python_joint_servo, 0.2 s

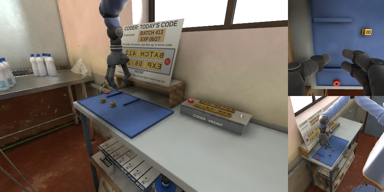R joints 107 13 -111 106 -69 11 -1, 680 68 92, 0 0 -100, -100 -6 0, 25, tips 0 -25 177, 15 23 178, -15 23 178. Torso joints 637. Base. Camera 313 -606 320, 58 73 -36, 78 -63 -2
arm.servo_j([1.873, 0.230, -1.944, 1.857, -1.204, 0.196, -0.026])
arm.gripper.move(0.025)
arm.move_thumb(0.000, -0.025, 0.177)
arm.move_index(0.015, 0.023, 0.178)
arm.move_middle(-0.015, 0.023, 0.178)
torso.move(0.637)
base.move(0.000, 0.000, 0.000)

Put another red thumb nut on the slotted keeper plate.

arm.servo_j([1.875, 0.122, -1.938, 1.804, -1.178, 0.208, -0.113])
arm.move_thumb(0.000, -0.024, 0.176)
